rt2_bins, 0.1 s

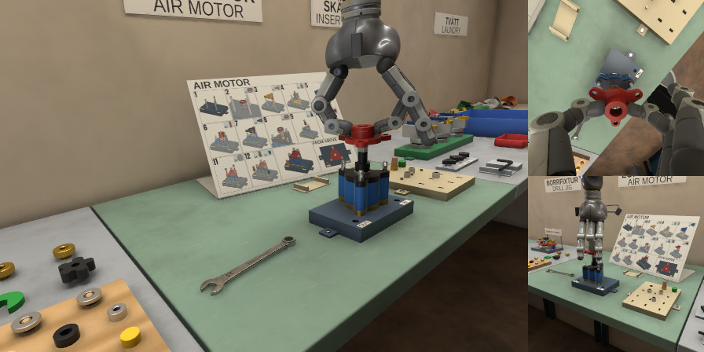R 481 -39 155, -3 -2 -100, -87 -49 4, 30, tips 0 -28 158, 30 94 176, 0 25 159, -30 97 176. Base. Camera 160 424 250, 76 -58 -28, -62 -78 -7

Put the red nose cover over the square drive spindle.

0 128 128 126 128 128 128 230 128 128 128 128 128 128 128 128 128 128 128 128 128 128 128
